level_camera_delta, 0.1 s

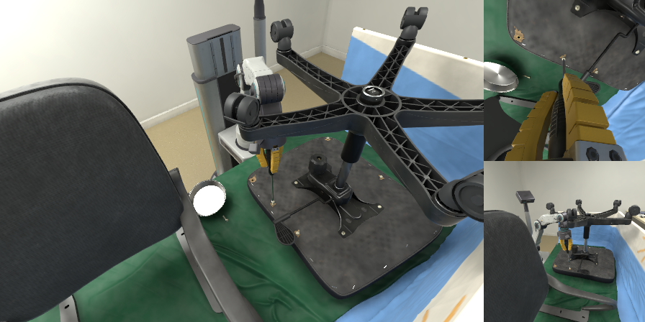R 43 548 473, 2 99 -13, 96 -6 -29, 16. Camera 1549, -6 74 67, 100 9 0

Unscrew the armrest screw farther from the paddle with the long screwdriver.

R499503500500478503488
